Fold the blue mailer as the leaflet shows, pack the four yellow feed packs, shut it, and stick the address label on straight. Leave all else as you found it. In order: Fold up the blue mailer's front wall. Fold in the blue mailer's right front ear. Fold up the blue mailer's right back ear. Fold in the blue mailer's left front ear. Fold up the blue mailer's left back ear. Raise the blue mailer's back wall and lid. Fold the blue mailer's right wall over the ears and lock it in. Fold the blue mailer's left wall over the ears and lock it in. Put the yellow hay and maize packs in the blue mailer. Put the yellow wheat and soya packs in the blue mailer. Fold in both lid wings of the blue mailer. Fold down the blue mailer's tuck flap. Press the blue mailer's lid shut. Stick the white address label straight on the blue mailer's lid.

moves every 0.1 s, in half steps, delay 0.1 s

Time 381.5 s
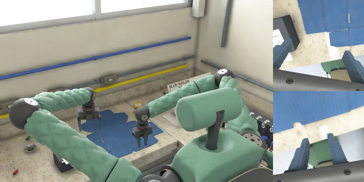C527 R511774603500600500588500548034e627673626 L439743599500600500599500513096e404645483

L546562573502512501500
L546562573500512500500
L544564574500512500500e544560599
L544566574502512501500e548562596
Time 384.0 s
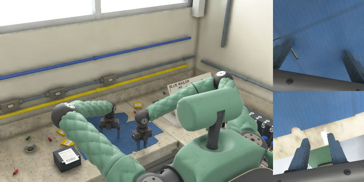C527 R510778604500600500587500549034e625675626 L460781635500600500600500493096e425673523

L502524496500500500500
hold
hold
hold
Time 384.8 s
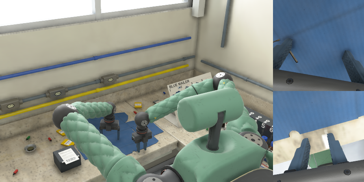C527 R510781604500600500587500549034e624678626 L460783635500600500600500494095e426675524

R493512510
R490502511
R491498509
hold
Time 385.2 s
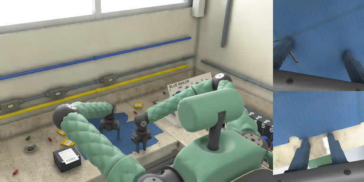C527 R509783606501600500587500549033e623679626 L460783635500600500600500494095e426675524

R493496505
R492494507500500504500
R492492507495502513500e524512501
R493488505489502526500e547522499
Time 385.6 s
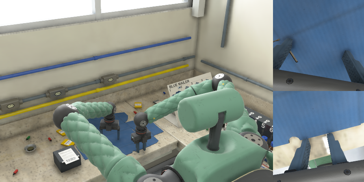C527 R509783606500600499587500550033e624679626 L460783635500600500600500494095e426675524

R492488503486502531500
R492488503486500531500
R493490505492490521500
R495494506497482510500
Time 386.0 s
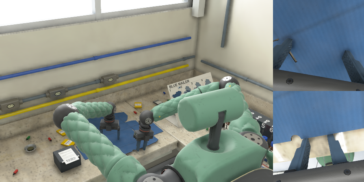C527 R508782607481597488584523549033e637685626 L460783635500600500600500494096e426675524

R493494505500486504500
R493494505
R493492505508498506500
R496488504513500509500
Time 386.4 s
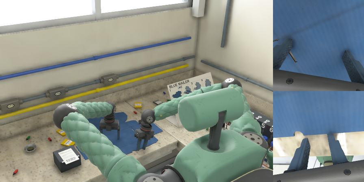C527 R509782607480597485580525555034e638686626 L460783635500600500600500495096e426675524

R496486504517500511500
R496486504519500512500
R495484506519498512500e505490498
R493482505518498513500
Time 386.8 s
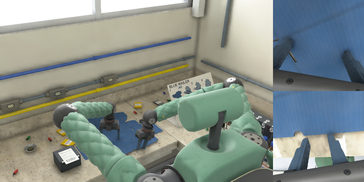C527 R509780608474596496579524557034e641684625 L460783636500600501600500495096e426675524

R492480507518498513500
R491478509520500514500
R490476511521500513500
R486470515519498512500
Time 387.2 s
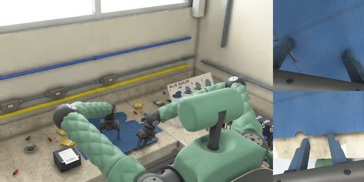C527 R508777609466594507577523560034e644683625 L460783636500600501600500495096e426675524

R478462531513498509500
R476460544e487484500
R483466561504500502500e491486500
R493476572e498494499
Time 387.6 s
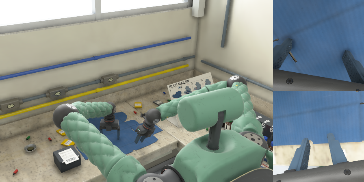C527 R504771615462592513575522562034e644680625 L460783636500600501600500495096e426675524

R496492583e502508501
R497506581e492512503
R494520569
R492526552
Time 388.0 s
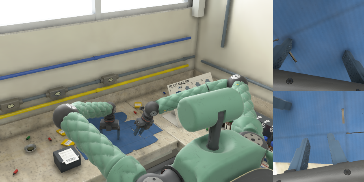C527 R503769631462591514575522562034e644680624 L460783636500600501600500495096e426674524

R493518528
R500504504
R518482478
R538470461500500500466
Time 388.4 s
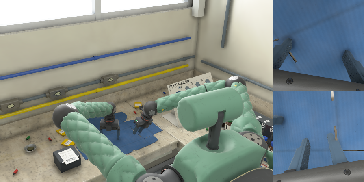C527 R503773638462591514575522562034e645681624 L460783636500600500600500495096e426674524

R554476460
R564496472500502500500e551502488
R576514496499502502500e564508483
R579524517498504504500
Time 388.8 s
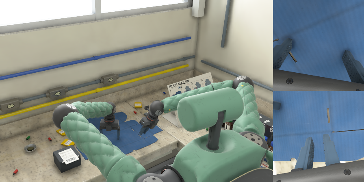C527 R513770632462591514575522562008e654680622 L460783636500600501600500495096e426674524

R573526524
R557520520497502501500
R530508511
hold
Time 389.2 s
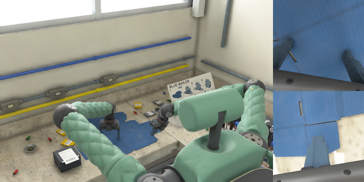C527 R528775637460591513576525560000e670684617 L460783636500600501600500495096e425675524

hold
R499498497
hold
hold
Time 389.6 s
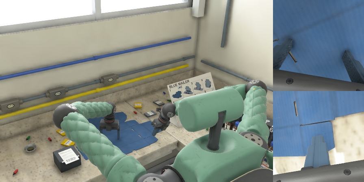C527 R529775637460591513576525560000e670684617 L460783636500600501600500495096e425675524

R500498496
hold
hold
hold
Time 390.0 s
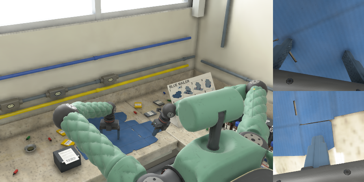C527 R529775637460591513576525560000e670684617 L460783636500600501600500495096e425675524

R480498468497504487534
R462500434492506476500e409478530
R443502408488506467500e374468537
R441502403485506463500
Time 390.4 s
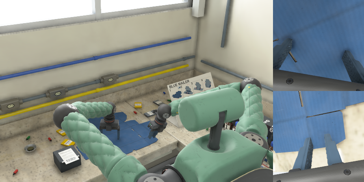C527 R524776628471595511580518557033e662682620 L460783636500600501600500495096e425675524

R444502402485508463500
R450504412488508467500 L500526491
R463518436490504475500 L502528492
R474530462493502483500e424510509 L502530492
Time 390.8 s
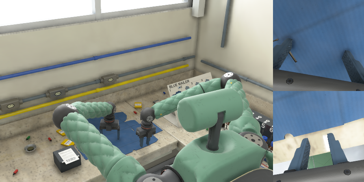C527 R513777610495600502585503552034e635677625 L460783636500600501600500495096e426675524

R488534485
R496528496
R500516500
hold
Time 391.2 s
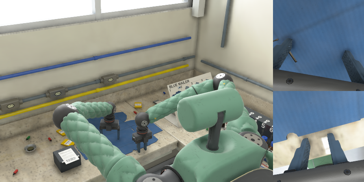C527 R511783607500600500586500551034e625679626 L460783636500600501600500495096e426675524

hold
R496500503
R494498508
R489498512
R489498512
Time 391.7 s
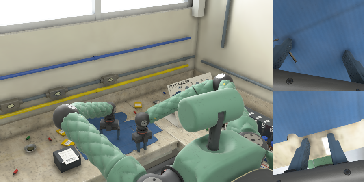C527 R510783607500600500586500551034e625679626 L460783636500600501600500495096e426675524

R492496507
R492496507
R492494507
R492492507
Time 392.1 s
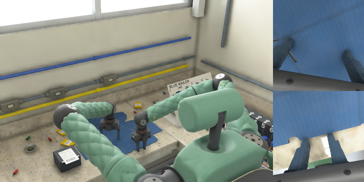C527 R510783608501600499585500552034e624679626 L460783636500600501600500495096e426675525

R492490507
R490490506
hold
hold
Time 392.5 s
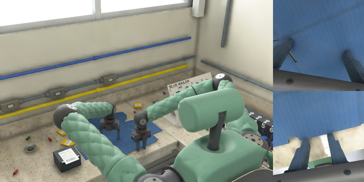C527 R509782608501600499585500552033e624679626 L460783636500600501600500495096e426675525

hold
R492494507500502509500
R492492507496502516500
R492492507495502520500
R492492507495504520500
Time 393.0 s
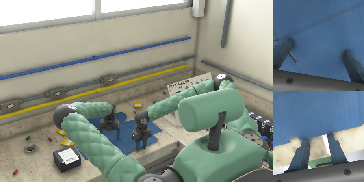C527 R509782608498600496585504552033e627680626 L460783636500600501600500495096e426675525

R492494507494504517500
R492492507494502517500
R490492506494502517500e528516498
R492492507495502518500e526516497
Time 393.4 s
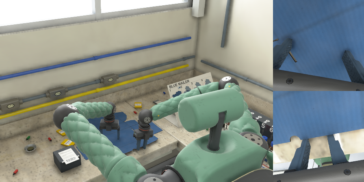C527 R509781608486598489584518552034e635684626 L460783636500600501600500495096e426675524

R492494507498498513500e516514499
R494494508501494507500e504510500
R494496508503490504500e497506501
R494496508503488504500
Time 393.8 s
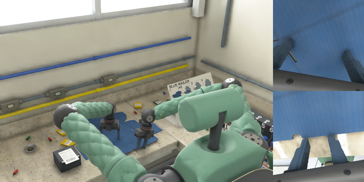C527 R509781609481597485581524553034e638686626 L460783636500600501600500495096e426675524

hold
R493494505503496504500
hold
hold
R493492505508498506500
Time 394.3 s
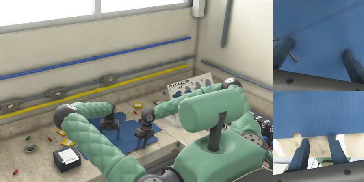C527 R509781609481597484579524557034e638686626 L460783636500600501600500496095e426675524

R493490505512498508500
R493488505514498512500
R493488505514498512500
R493488505514498512500
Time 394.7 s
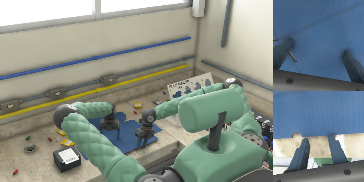C527 R509780609477597490577524558034e640685625 L460783636500600501600500496095e426675524

R493488505515500510500
R492488507517500511500
R492486507516498513500
R491484509516498513500e505496498
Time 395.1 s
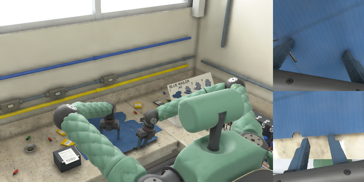C527 R509779610471596499576523560034e643684625 L460783636500600501600500496095e426675524

R488482510516498513500
R487478513518498513500
R482474518516498513500
R475464532513498509500
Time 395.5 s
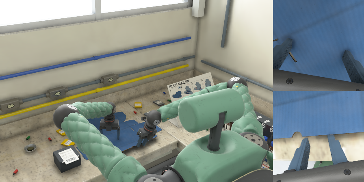C527 R508775611464593509574522563034e645683624 L460783636500600501600500496095e426675524

R468460549
R475468568e488486501
R486480580
R492492588
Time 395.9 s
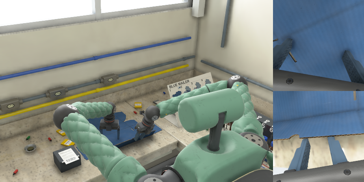C527 R504769619462592512574522564033e644680624 L460783636500600501600500496095e426675525

R494504587
R492518574
R489524557
R491520531
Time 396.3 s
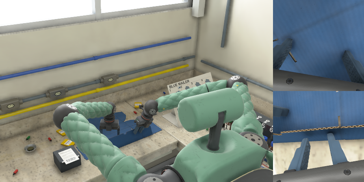C527 R502771638462592512573522564033e643683625 L460783636500600501600500496095e426675524

R501504512
R520484488e513492497
R539472471502502501467e533484492
R556480465
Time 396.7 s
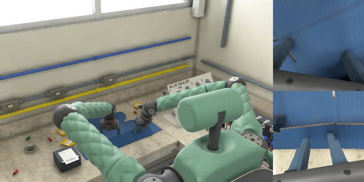C527 R504771638461591512573522564034e647681624 L460783636500600501600500496095e426675525

R567496473
R575512498499502502500
R580524520
R571526527499504502500
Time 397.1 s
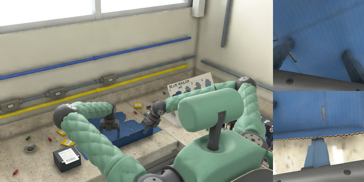C527 R518771635460591513574523563000e662684620 L460783636500600501600500496095e426675524

R555518523e540512487
R530510511
hold
R499500497498500499500
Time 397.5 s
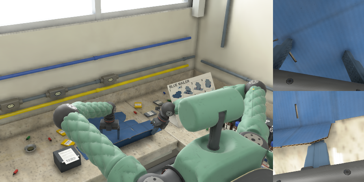C527 R528775640460591513574524562000e669685618 L460783636500600501600500496095e426675524

hold
hold
R478486525498496504500
R453474548496494507500
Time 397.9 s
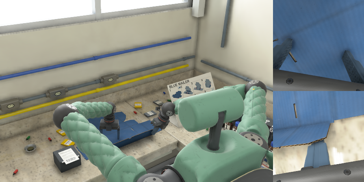C527 R528775640460591512575524562000e669685618 L460783636500600501600500496095e426675524

R423470542495494509500
R404472517493494510500e419500526
R403482483493494510500
R420494459495496509500
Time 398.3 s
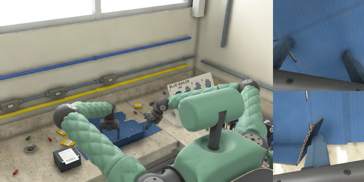C527 R512770647454589506570532564000e655684622 L460783636500600501600500496095e426674524

R447508444496498507500
R470512444496498507500
R489518441496498507500e492516503
R499522439497498505500e495514502
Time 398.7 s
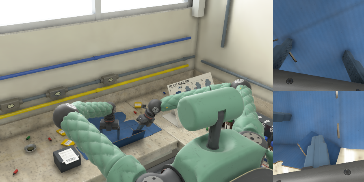C527 R502771638450587503567537564000e650687624 L460783636500600501600500496095e426674525

R502512461498498504500
R502500487497502501500
R507478521493518496500
R517460547487536491500
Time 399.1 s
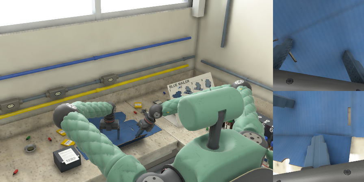C527 R503774631448585501567540563000e651687623 L460783636500600501600500496095e426674524

R528460559480550486500
R536474561477558484530e491478500
R529490562480562483500
R517498569480562481500
